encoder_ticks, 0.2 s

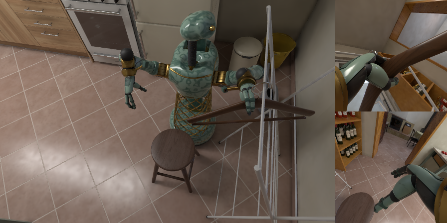R joints 149 38 86 65 110 99 -124, 394 -173 986, 5 40 -92, 97 -25 -6, 81, tips 13 -10 103, 18 89 104, 3 90 105. L joints 161 41 62 72 -130 -39 53, 483 274 1180, 94 26 -22, -25 8 -96, 11, tips 12 -26 102, 17 -53 103, 4 -46 98. Torso joints 381. Camera 880 166 1798, -47 -21 -86, -26 96 -9
3742,2476,3030,2787,3294,3178,639,81,13,-10,103,18,89,104,3,90,105,3877,2511,2753,2868,570,1608,2648,11,12,-26,102,17,-53,103,4,-46,98,381

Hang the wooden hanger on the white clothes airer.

3742,2478,3030,2790,3294,3177,641,81,13,-10,103,18,89,104,3,90,105,3869,2520,2767,2878,562,1599,2645,0,16,-55,89,17,-35,97,4,-43,97,382
